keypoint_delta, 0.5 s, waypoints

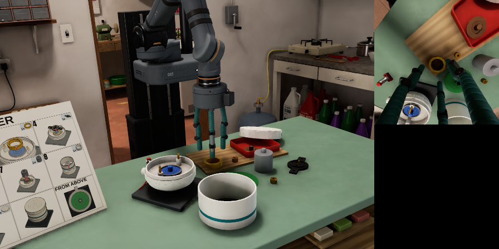R 50 430 989, 0 100 -1, 87 1 49, 67. Camera 499, -2 33 94, 100 6 0

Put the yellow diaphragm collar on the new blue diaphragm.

R502538504501500501501499502
